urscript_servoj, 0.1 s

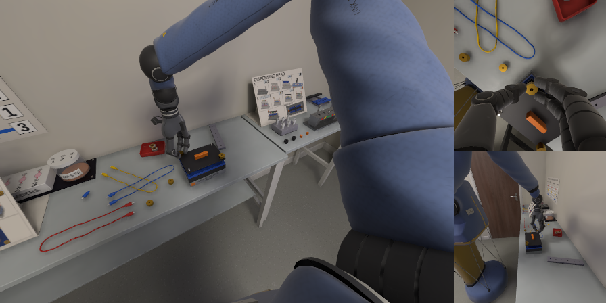R joints 127 20 -127 112 -56 23 -143, 704 -60 120, 1 0 -100, 77 -64 0, 13, tips 0 -19 176, 15 16 177, -15 18 178. Torso joints 619. Base. Camera 134 -38 592, 69 -29 -66, -39 -92 0
servoj([2.2081, 0.3568, -2.2244, 1.9563, -0.9826, 0.3953, -2.4975])
rq_move(233)
set_thumb([0.000, -0.019, 0.176])
set_index([0.015, 0.016, 0.177])
set_middle([-0.015, 0.018, 0.178])
set_torso([0.619])
set_base([0.000, 0.000, 0.0000])

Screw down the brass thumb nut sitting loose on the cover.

servoj([2.1715, 0.3703, -2.1717, 1.9441, -1.0481, 0.3860, -2.0830])
rq_move(255)
set_thumb([0.000, -0.008, 0.172])
set_index([0.015, 0.011, 0.176])
set_middle([-0.015, 0.010, 0.176])
set_base([0.000, 0.000, -0.0004])
